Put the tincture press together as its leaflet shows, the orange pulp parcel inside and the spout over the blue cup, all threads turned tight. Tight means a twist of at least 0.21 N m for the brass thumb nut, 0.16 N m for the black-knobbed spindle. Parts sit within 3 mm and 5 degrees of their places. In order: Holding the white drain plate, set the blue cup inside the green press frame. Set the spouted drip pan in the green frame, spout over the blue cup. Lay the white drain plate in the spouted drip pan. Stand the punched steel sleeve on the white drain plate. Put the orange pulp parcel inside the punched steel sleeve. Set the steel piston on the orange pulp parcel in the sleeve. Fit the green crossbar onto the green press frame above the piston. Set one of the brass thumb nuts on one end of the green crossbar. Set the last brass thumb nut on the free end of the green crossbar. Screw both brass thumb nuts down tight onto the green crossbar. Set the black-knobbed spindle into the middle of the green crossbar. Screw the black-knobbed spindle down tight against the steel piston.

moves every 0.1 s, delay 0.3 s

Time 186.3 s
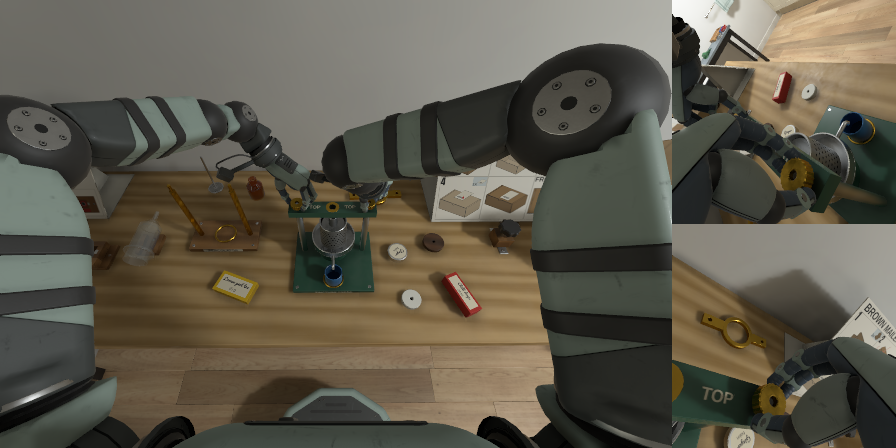C554 R519619354500600501558500582023t512519605i520555605m505554606r492535547e545530297 L478621352500600500408500539023t512479604i520443606m505443605r492465548e430542301 E500554

R499500499500460500500t501501500 L501500498500460500500t500501500m500499500r500501499
R500499498500450500500t501500500i500502500m500501500e549486497 L501499498500450500500t500501500i500499500m500499500e464486483
R500499498499449500500t500498499i500504500m500503499 L501499499500449500500t500503500i500497500m500497500
R500500499499449500500t500495499i500506500m500507499r500500502 L501499500500449501500t500506500i500493500m500493500r500500502
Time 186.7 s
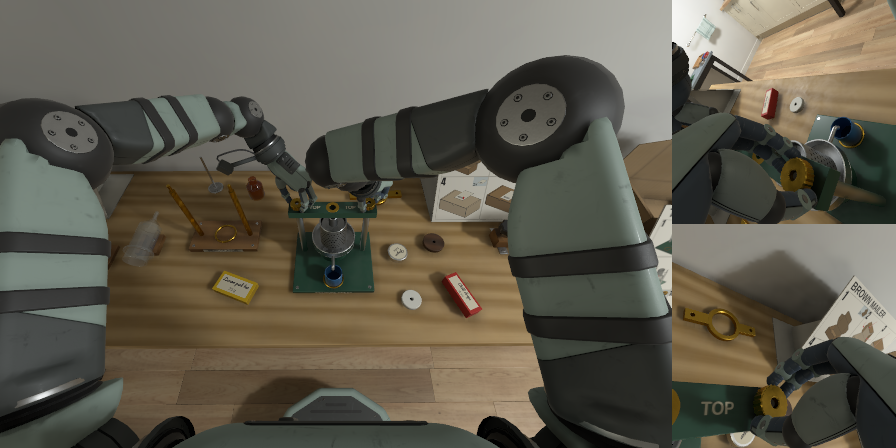C554 R518619353500600501557499582025t512518605i521556605m505556606r492534548e540532297 L478621352500600499407500537026t512480604i521442606m505442605r492465548e434544302 E500554

R501500499500449500500t500500499i499502500m500503499r500500503 L501499500500449501500t500501500i500498500m500498500r500500504
R501500499500449501500t500499500i499503500m500504500r500500504 L501499499500449500500t500502500i499498500m500498500r500501505
R501500499500449501500i499502500r500500504 L500499499500449500500m501500500r500500505
R501500499500449500500r500500504 L500499500501450500500e521488501
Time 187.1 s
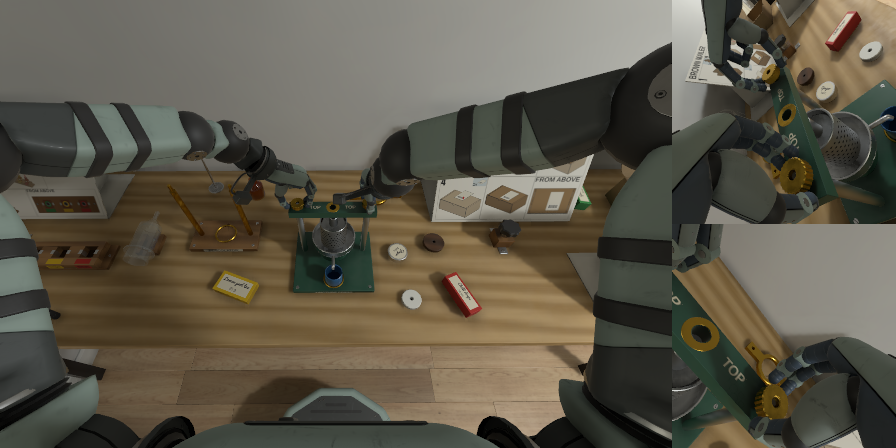C554 R518619353501600500485500599033t513515604i521561605m505561605r492534549e562527295 L478621352499600499408499462034t512484605i521437606m505437606r492466549e420537295 E500554

R501500500500449500500 L500500500501450501500r500500503
R500499500500448500500r500500502 L500499500500449500500
R500499499500452500500t500502500i500498500m500499500 L501499500500452500500t500498500i500504500m500502500
R500500498500470500500t500505500i500494500m500495500 L500499500501469500500t500495500i500507500m500506500
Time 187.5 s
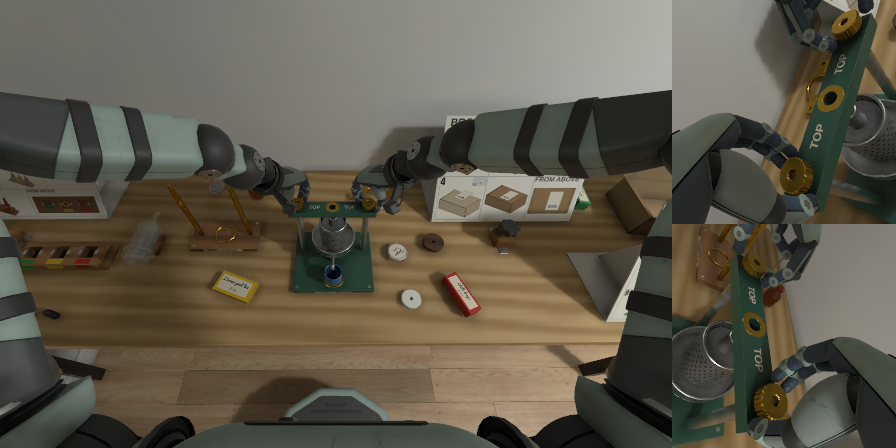C554 R518619354501600501421500561035t513515604i520563606m505563605r492534554e578532294 L478621352499600499459498409035t512485605i520437606m505437606r492466554e422531292 E500554

R499500498500489500500t500505500 L500499499500488500500i500507500
R498499497500498500500t500505500i500494500m500495500 Lt500495500m500506500
Rt500504500i500499500m500496500 L498499498500499500500t501490498i500506498m500504498r500500499
R499499498500500500500t501506499i500496499m500497499 Lt502478493i499512496m499509496r500500498
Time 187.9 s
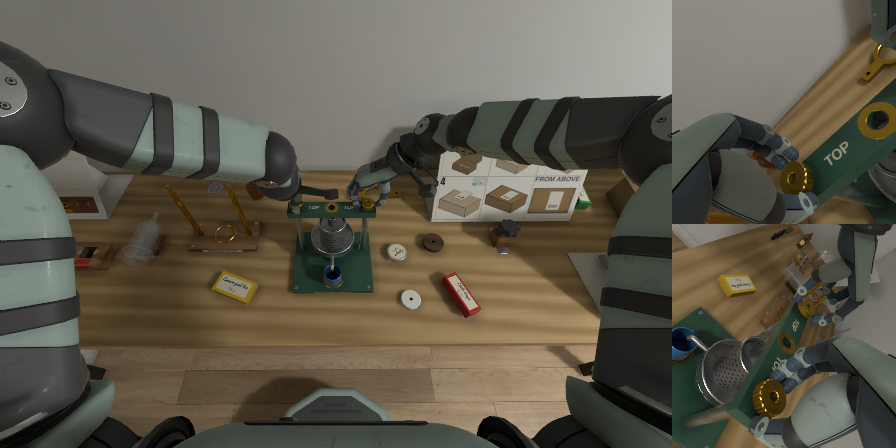C554 R518619353500600501400500510030t513518604i520560606m505561605r492534555e575537298 L478621352499600499514499401029t512483605i520442606m505440606r492466556e440528294 E500554

R500499499500503500500t503524492i498488496m500490496r500500498 L499500499500503500500t503472489i498515494m499512494r500500497
R500499499500521500500t505537482i497480492m499484492e509498496 L499500499500519500500t502475490i498513495m499511495e477504500
R499499499500540500500t506539480i497478491m499482491r500500497 L499499499500535500500t502472490i497516495m500514495r500500498
R498499499500549500500t506537481i497477491m499482492 L499499499500543499500t503469487i497517494m500514494r500500498
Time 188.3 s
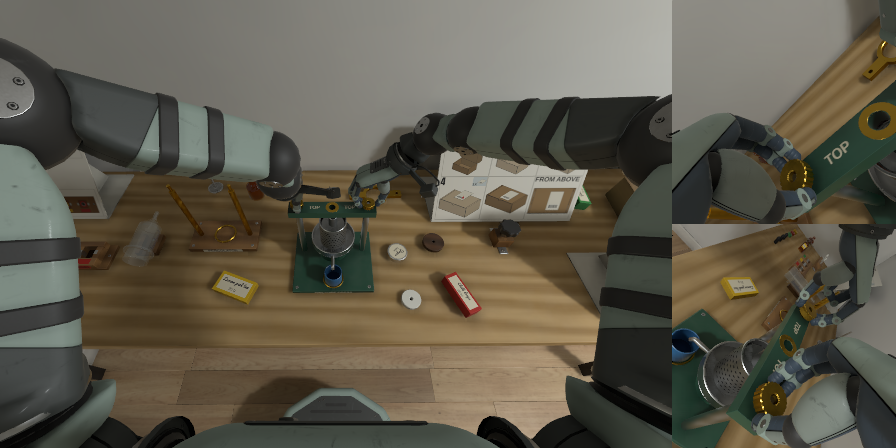C554 R518619353500600501400500509024t512520604i520557605m505557605r492534555e575537298 L478621352499600498514499401022t513479604i520445605m505443605r492466554e441528294 E500554

R498499499500551500500t506535483i498478492m500483493r500500498 L499499499501545499500t503468486i497518494m500515494r500500498
R499499499501550499500t505532485i498480493m501486494r500500498 L499499499501545499500t502472489i498515495m500512495r500500498
R499499500501550499500t504527489i500484495m501489496r500500498 L499499500500545499500t501477492i499513496m500510496r500500498
R499499500500551500500t504521493i498488497m501492497r500500498e458491506 L499499500500545499500t500481494i500511497m500508497r500500498e488517505
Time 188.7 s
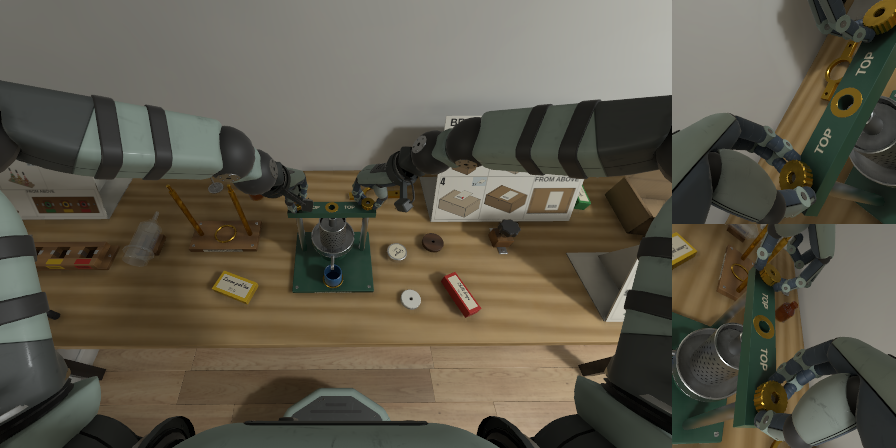C554 R518619354500600500422500563020t512523604i518557605m503555604r492534552e579534295 L478621352499600498464498407021t513479604i519445605m505444605r492466551e428529293 E500554

R499499500500551500500t504515496i499491498m500495498r500500498 L499499500500546500500t499484495i499510497m499507498r500499498
R499499500500551500500t504511497i499493498m500496498r500500498 L500499500500546500500t499486496i499508497m500506498
R499499500500551500500t504509498i499495499m500498499r500501498 L500499499500545499500t498489497i499507498m500505498
R500499500500552499500t505507499i499496499m500499500 L500499499500545499500t498490498m500504499r499499499
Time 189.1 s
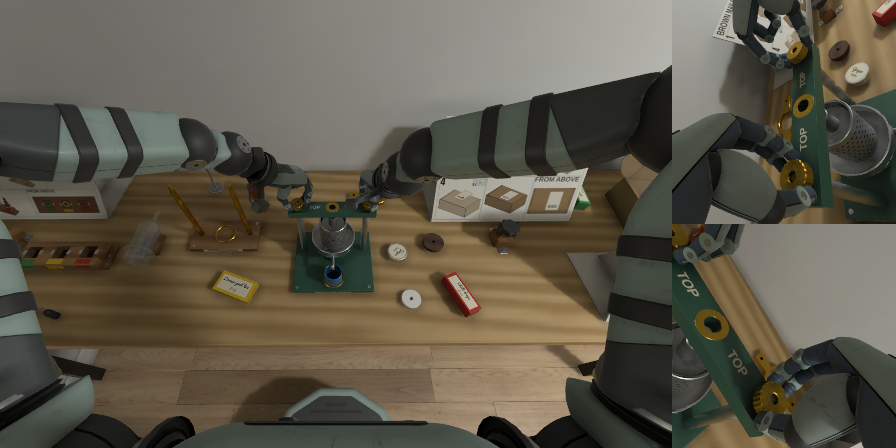C554 R519619354500600500487500599021t511522604i520556605m505555605r492534550e568528295 L478621352499600499414499449022t514479604i520445606m506444605r492466549e418535293 E500554

R499499499501549499500t504507499i499497499 L500499499500542500500t498492498i499506499
R499499499501531500500t502503500i500499500m500499500r500500501 L500499499500527500500t499497500i499502500m500501500r500500499
R500500498500509500500t500501499i500501500m500499499r500499501 L501499498500508500500t499500500i500501500m501500500r501501501
R501499497500484500500t500500499i500502500m500499499e507490495 L501499497500487501500t500501500i500501499m500499500
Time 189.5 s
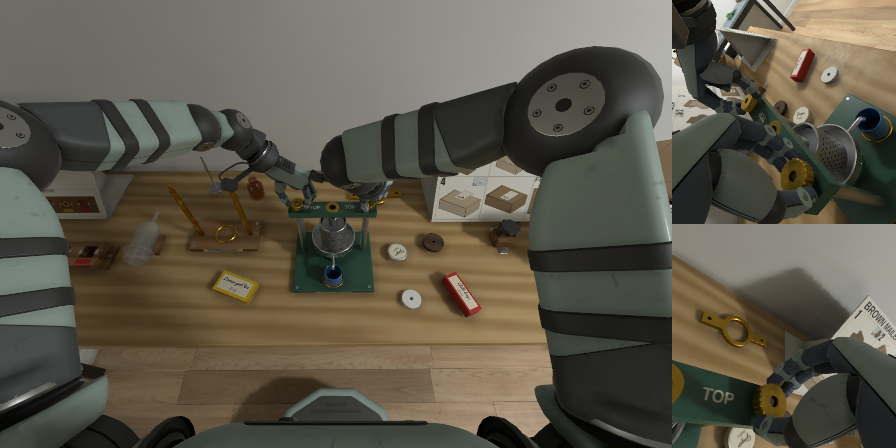C554 R519619354500600500558500581024t510519604i520555605m505556605r492535548e545531297 L478621352500600499401500514023t514479604i521444606m505443605r492465548e425540299 E500554

R501499497499465500500i500503500m500500499 L500499497500470501500t500501500i500501499m500499500
R501499498500457500500t499500500m500501500 L500499497500463500500t501501500i500500499m500498500
R501500499500455500500t499497500i500504500m500503500 L501499499500462500500t501502500i500499500m500498500
R501500499500455500500t500495500i500506500m500507500r500500502 L501500500500463500500t500505500i500494500m500495499r500500501e485495490
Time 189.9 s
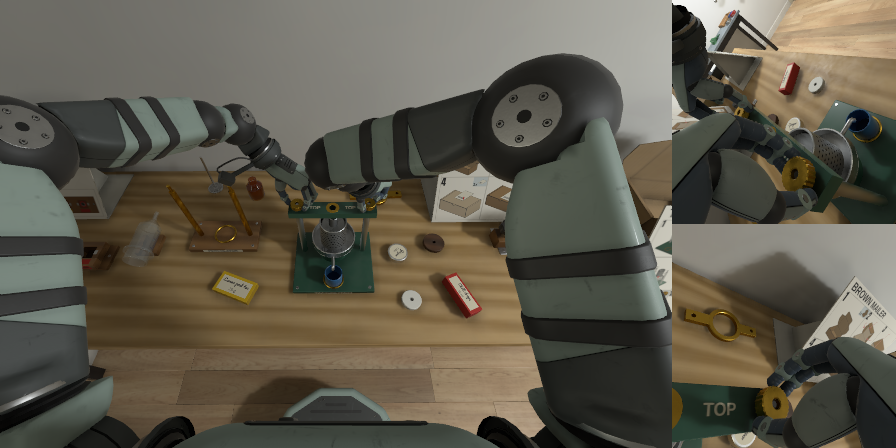C554 R518619353500600501558499581025t511518604i520556605m506557605r492534549e539532296 L479621352500600500401500515025t513481604i521442606m506443605r492466548e428541299 E500554

R501500500500455500500t501497500m500507500r500500504 L501500500500463500500t499504500i499494500m500495499r500500504
R500500499500454500500t502499500m500504500r500499505 L501499500500462500500i499496500m500497500r499501505
R500499498500454500500m500500501r500500504 L501499499500462501500r499500505
R501499498500455500500r500500503 L501499498500463501500
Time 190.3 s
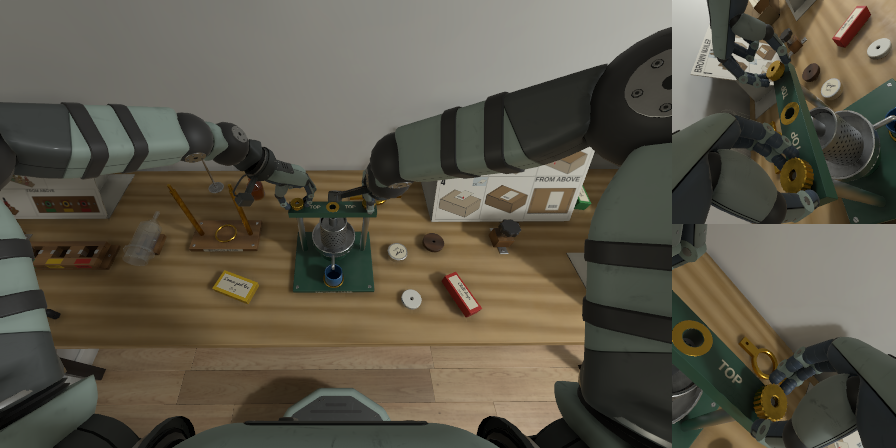C554 R518619354501600501495499600033t510515604i520561605m506562605r492534550e557526294 L478621352500600499409499459032t513483604i521439606m506438605r492466549e419537294 E500554

R501499499500458501500t501502500i500498500 L500499499500465500500t500497500i500502500m500501500r500500502e515493502
R500499500500473501500t501505501i500495500m500496500 L500499500500478500500t500494500i500506500m500505500
R499500500500489500500t500509501i500491500m500494500 L500499500500492500500t500491500i500509500m500508500
Rt500510500i500495500 L499499499500498500500t500496500i500506500m500505500
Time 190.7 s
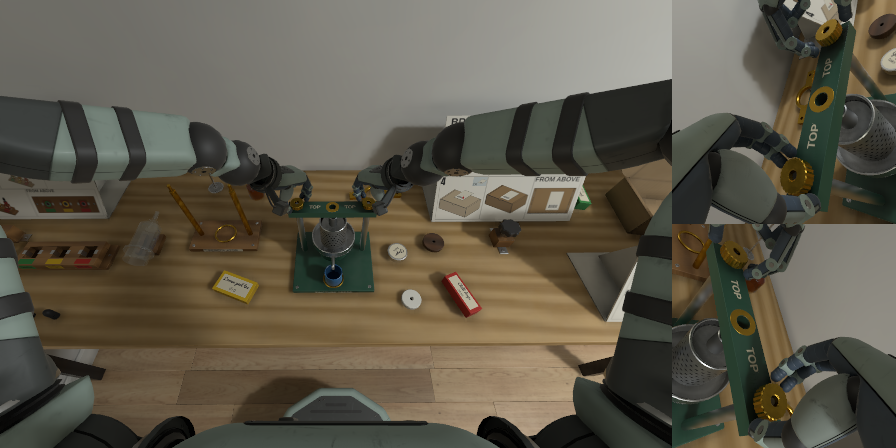C554 R518619354501600501434499575035t512515604i520563605m506563606r492534555e574529293 L478621352499600499444498417036t513485604i520436605m506436605r491466554e420532292 E500554

R499499498t500500499i500495500m500494500 Lt500501500i500506500m500505500
R499499498500500500500t501502500i500499500 Lt500492498i500505499m500504499
R500499499500502500500t503519495i498491498m499492497r500500499 L500500499500502500500t502475492i498513496m499512496r500499498
R500499499500515500500t505535486i497483494m499486493r500500498 L500500498500515500500t504460481i497520492m499518491r500500497
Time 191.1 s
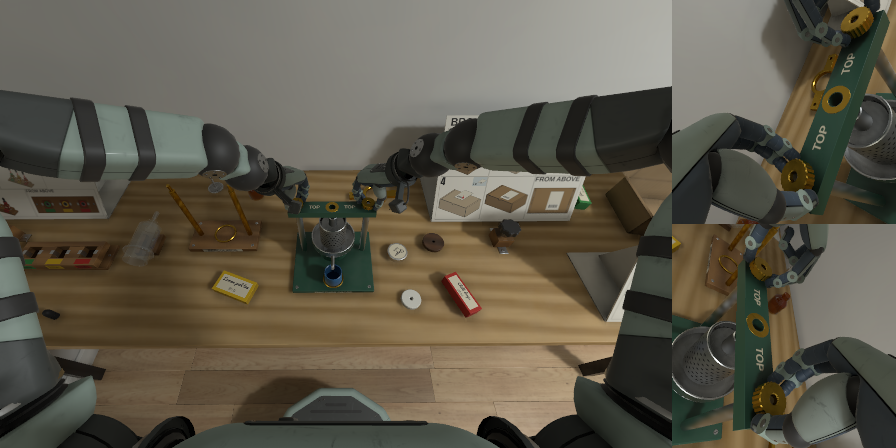C554 R518619354500600501422499562025t512520605i520557606m506558606r492534555e577531294 L478621352499600499457498410026t513481605i520443606m506442605r492466555e423531292 E500554

R499499498500530500500t507545475i497477490m499481489 L500499498500529499500t506457477i497522490m499519490
R499499499500536500500t508542476i497477490r500500498e482492501 L500499498500536499500t504463483i498519493m499515493r500500498
R499499499500537500500t511542476i495477490m498479489r500500498 L500499498501538499500t502466484m499514493r500500498
R498498498501537500500t512539479i491482492m497482491r500500498 L501499497501538500500t501463481i496521491m498515492r500500498
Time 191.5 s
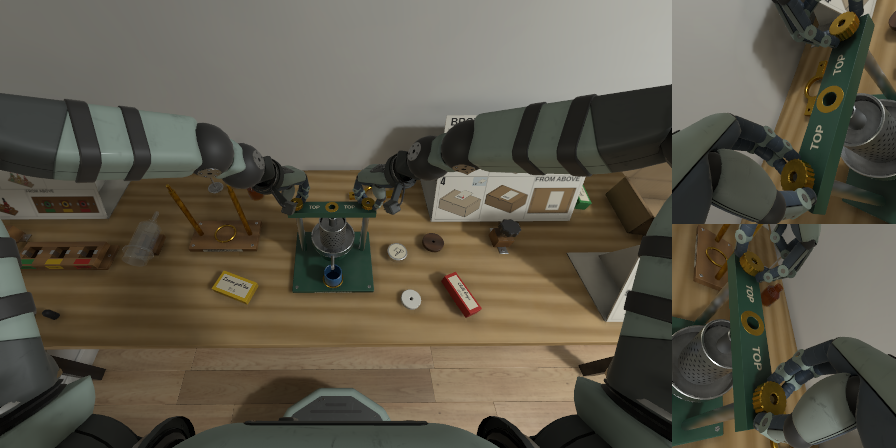C554 R518619353500600501432499574020t510522604i520556606m505555605r492534554e576530293 L478621352499600499444498417021t513479604i519445606m505446605r492466553e422532292 E500554

R499498498501535499500t515533485i493483494m496485494r500500498 L501499498500535500500t499462481i496522491m500516492r500500498
R498498497500522500500t517527489i499485495m496489496r500500498 L501499497500523500500t496464482i497522491m500514493r500500498
Rt519522492i497488496m496491497r500500498 Lr500499498
Rt520517495i497490497m499495498r500500498 Lt491466483m501512494r500499498
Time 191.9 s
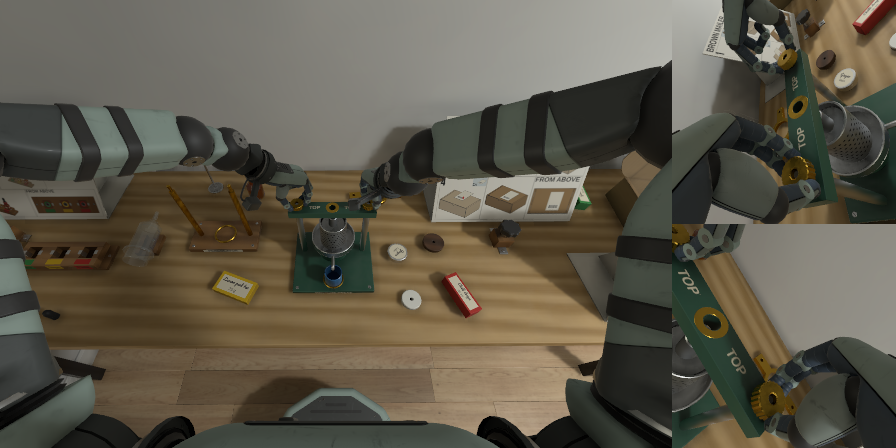C554 R519620353500600501481499598015t502526603i520554605m509553604r492534552e566526293 L478621352499600499409499459019t520477604i520444606m504447604r492466551e418536293 E500554

R496498498500500500500t517512497i497492497m500499500r500500498 Lt490468485i496520492m502511495
Rt514509499i497492498m501502501r500501498 Lt489470486i495519493m502510495r500499499
R495498498t512508499i498493498m500503501 Lt488471487i496517493m502509495r500499499
R495497498t510506499i499495498m500501500 L501498497t494478493i498513496m501507497
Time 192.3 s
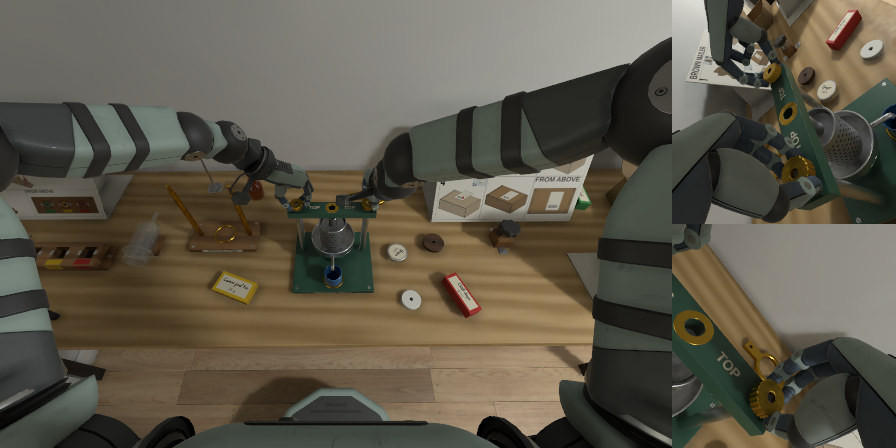C554 R519620353500600501494499600014t505526603i521555606m504550603r492534549e560525293 L478621352499600500404499471018t522477604i522445605m503448604r492465548e419537294 E500554

R496493498t503503500i500498500m500499500r500500501 L501493497t497492498i500505499m500503499
R496489498t500501500i501500500r500499501 L502489497t501500500i501500500m500501500r500501501
R496489497t501500500i500501500m500499500 L502489497i500500499m500500499
Rm500500499 Lt500500499i500499499m500500499
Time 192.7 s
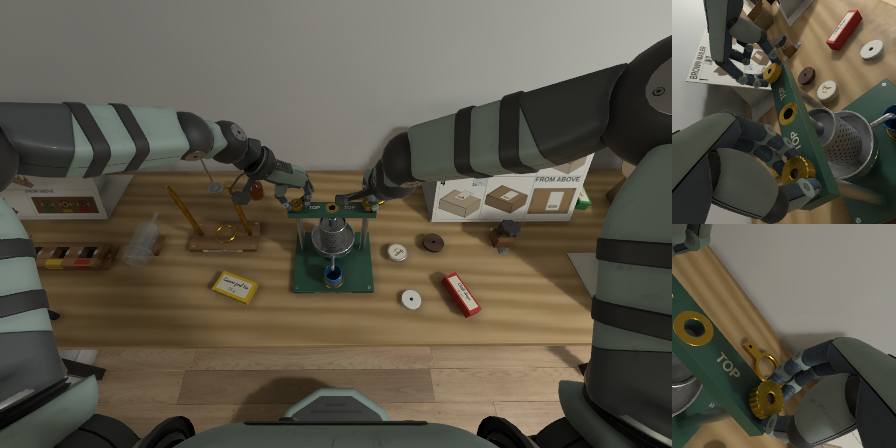C554 R519619353501600501495499600017t504524603i520555605m505553604r492535548e559525293 L478621352499600499404499471019t521477604i521444606m504447604r492464547e419537294 E500554

R499499498t501499499i500502500m500501499 L499498498t500501500i500498500m500499500
Rt502496500i500504500m500504500r500500502 Lt496505501i499495501m501494501r500501503
Rt504493501i500506500m500508501r500500504 Lt494507501i499493501m501490501r500501505
Rt506491501i500509500m500511501r500500505 Lt493509500i499491500m501488501
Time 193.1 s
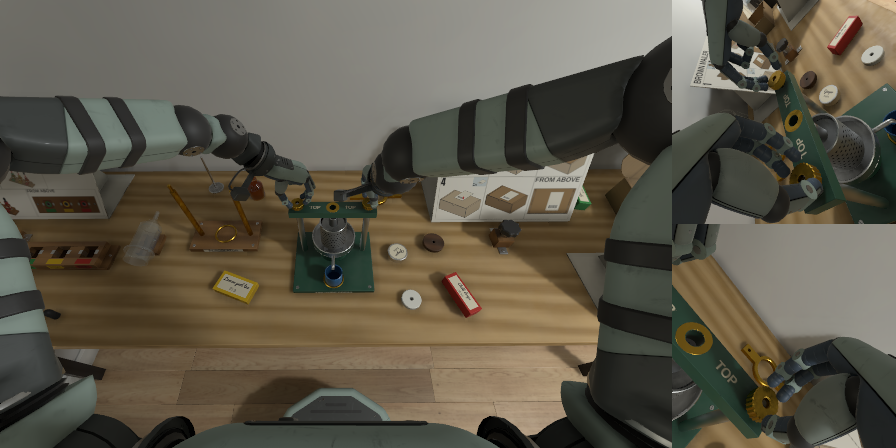C554 R518616353500600501494499600018t505524604i520556605m505552604r492534549e560524293 L479618352500600500404500472020t521478604i521443605m504446604r492465548e420536294 E500554

R501499498t505490501i500510500m500513501r500500504 Lt495508500i499492500m501490501r500500504
Rr500500503 Lt497506500m501494500r500500503
Rt502495500i500503500
R500500499m501502500 L500500499
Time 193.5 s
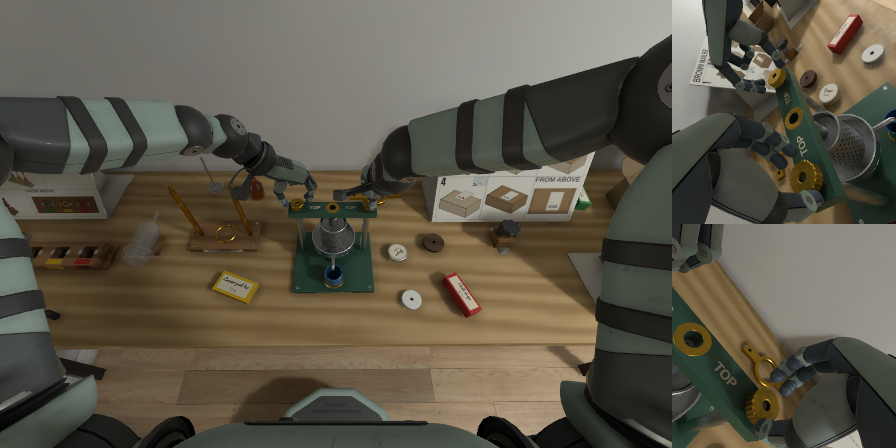C554 R518617353500600501494499600034t510516604i520564606m505561605r492534553e560524292 L478618352500600499404499472038t515486605i520435606m505436605r492466553e420536294 E500554

R501505499500501500500 L500505500
R501509499 L501509499500501500500
R500507499 L501507499
hold
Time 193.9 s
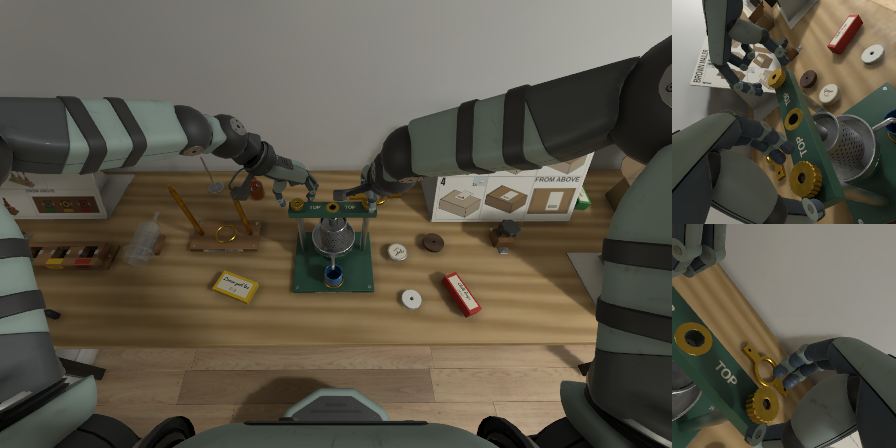C554 R518617354500600501495499600046t512510604i520569605m505569605r492534555e560524293 L478618352500600500404499472046t513490605i520431606m506431605r492466555e420536294 E500554

R501499498500501500500 L500499498500501500500
R501499498500498500500 L500499498500498500500
R500499499500480500500 L500499499500480500500e494499496
R500500499500461500500 L501499499500461500500
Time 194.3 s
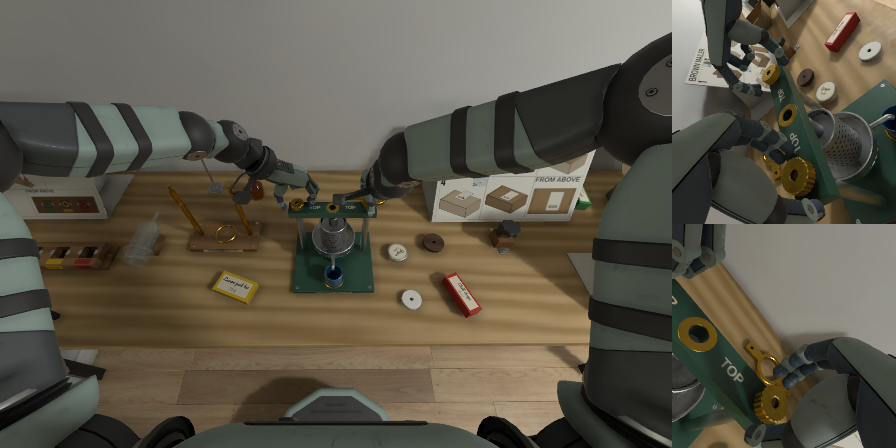C554 R518619353500600501496499600046t512510604i520569605m506569605r492534555e559525293 L479621352500600499404499473046t513490605i520431606m506431605r492466555e420537295 E500554

R502499498500453501500e544514500 L502499498500453501500
R503498499500455501500t500502500i500498500m500498500 L502498498500455501500t499497500i500501500m500502500
R503499500501471501500t500506500i500495500m500495500 L502499499501471500500t499493500i500505500m500505500
R500499499501488501500t500509500i500491500m500491500 L500500500501489500500t500490500i500508500m500509500
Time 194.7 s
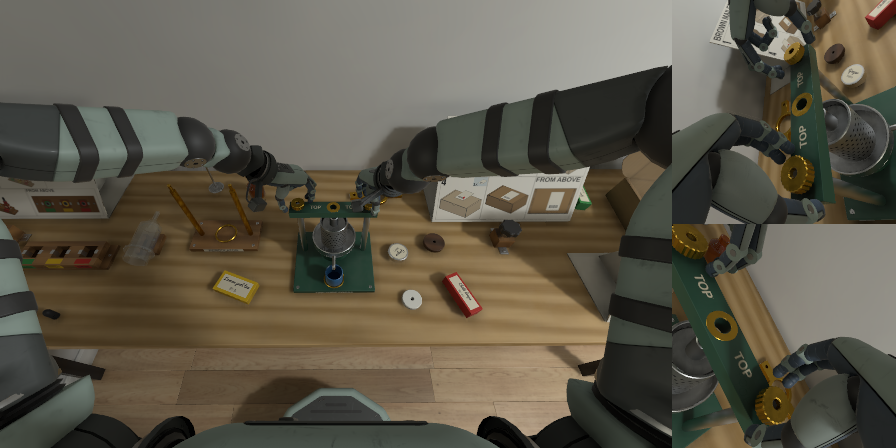C554 R518619353501600500459500591046t512510604i520569605m506569605r492534555e568526293 L479621352500600499421499439046t513490605i520431606m506431605r492466555e419536293 E500554

Rt500511500i500490500m500490500 L497500500t500489500i500511500m500510500
Rt500511500i500489500m500489500 L497499499500499500500t500489500i500511500m500511500
R499500499500500499500t500509500i500494500m500495500 Lt500502500i500507500m500505500
Rt501498500i500494500m500495500 Lt499500499i500503499m500501499
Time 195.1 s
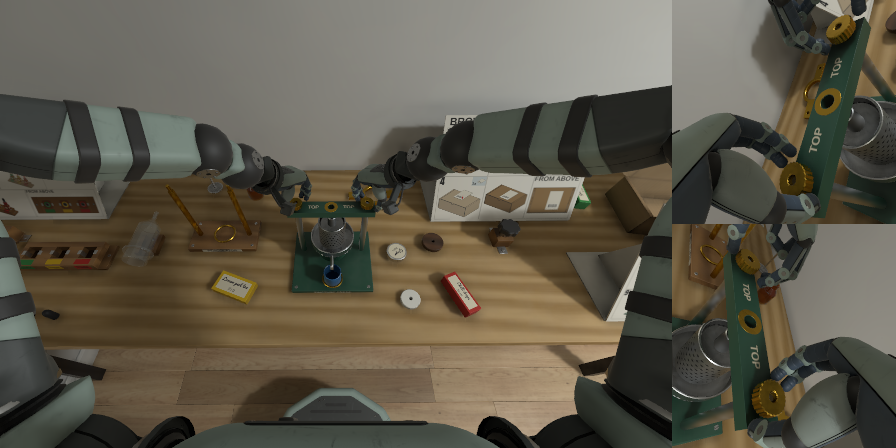C554 R518619354499600501429499571033t512516604i520562606m506563605r492534555e576530293 L478621352499600500447499415033t513483605i520437606m506438605r492466555e421532292 E500554

R500500499500499500500t502509497i499495498m499496498 L501500499500500500500t501482494i499510496m499508496r500500499
R500500499t503526490i497486495m499488494r500500498 L500500499t503464485i498516494m499515493r500500498
Rt505541480i496480492m499482491 L500499499500499500500t505455476i497522491m499520490
Rt506543477i497478490m499481490r500500497 L500498499500500500500t505457477m499519491r500500498
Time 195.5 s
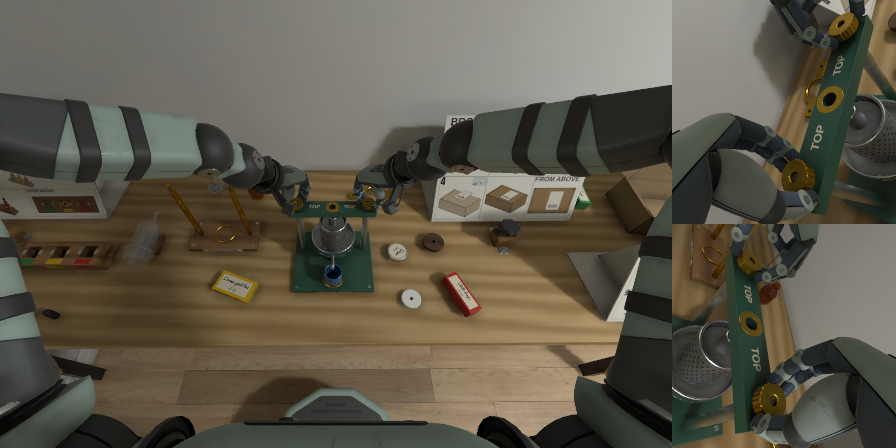C554 R518619354500600501429499571024t512518605i521556606m506556606r492534555e576530294 L478621352499600500448499415025t513482605i520444606m506443605r492466555e422531292 E500554

R500499499500504500500i497477490 L500498500500504500500r500500498
R499499499500508500500r500500498 L500498500500508500500r500500498
R499499499500510500500i490483493m499480490r500500498 L499498500501510499500r500500498
R500499500500510500500t509539479i490485493r500500498 L500499500501510499500
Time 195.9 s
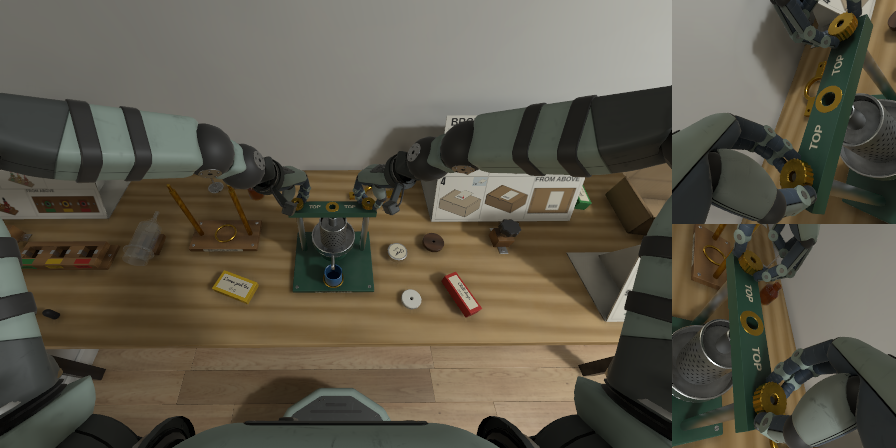C554 R518619354500600501429499571019t511522604i525553605m506554604r492534552e576530294 L478621352499600499448498415020t514478604i520445605m504445604r492466553e422531292 E500554

R500499500500510500500t510537482i491486494m500481491r500500498 L500499500500510500500i497523490r500500498
R502499502501511500500t512535484m503482492r500500498 L501499500500511500500
R503499502501511500500t512535484m504483492r500501498 L502499499500511500500t500460477r500499498
R503499502500511500500t512534485i497485494 L501498499500510500500t498461478i493522491r500499498
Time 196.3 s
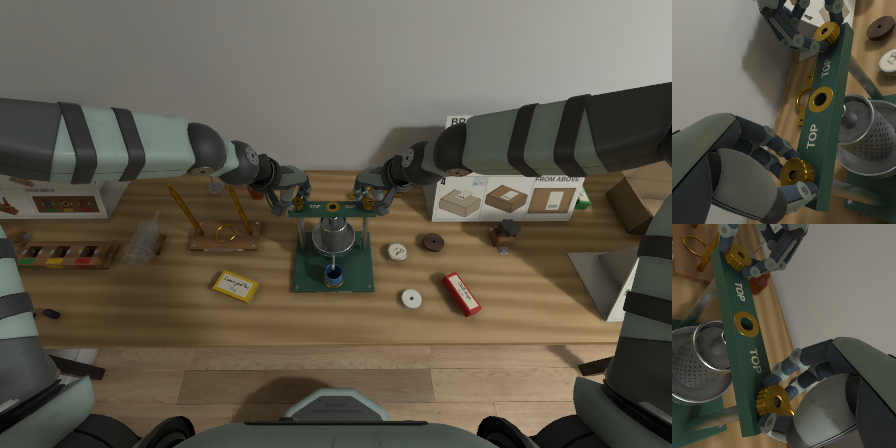C554 R518619353500600501440500580018t507522603i522552605m501555605r492534550e575529294 L478621352499600500436499423019t517477604i519444605m501447604r492466551e420533292 E500554

R503499502500512500500t512533486m501483492 L502498500500510500500t497464481i491519492m504516492
R503499501500512500500t513532487i497485494m499484493r500501499 L502498500500511500500t496466482i491518492r500499499
R501499500500511500500t512531487m498486493 L501498500500511500500t495467484i492517493m503516493r500499499
R501499500500511499500t513531488i497485495m498486494 L500499500500511500500t494467484i496517493m500515493e498506504
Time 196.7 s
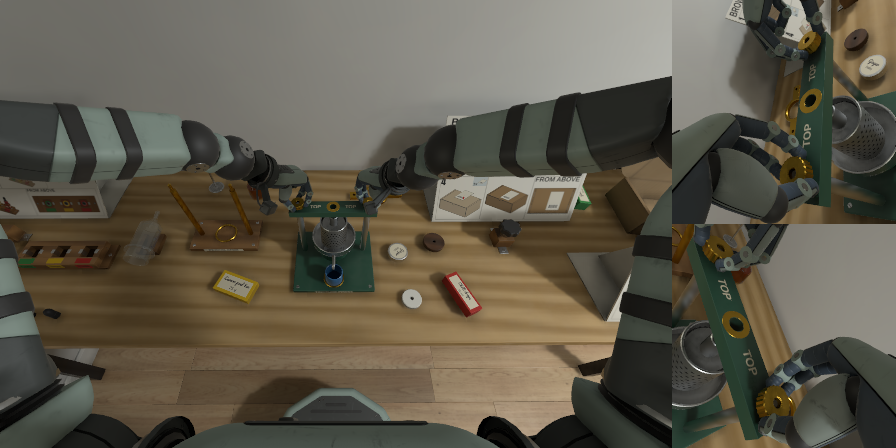C554 R518619354500600501453499588020t507521604i520553605m506555605r492535548e573528294 L478621352499600499425499434016t519476604i527448605m500447604r492465548e419534293 E500554

R501499500500511499500t513532486i497485494m499485493r499501499 L500499500500511500500t493468485i495516494r500499499
R501499500500511500500t514535484i497483493m499484492 L500499500500510500500
R502499500501511500500 L500499500501510500500t492467484i497517493m500516493
R502499500501511500500t516537483i497482493m500483492 L499499501501511501500t493465482i498518492m499518491
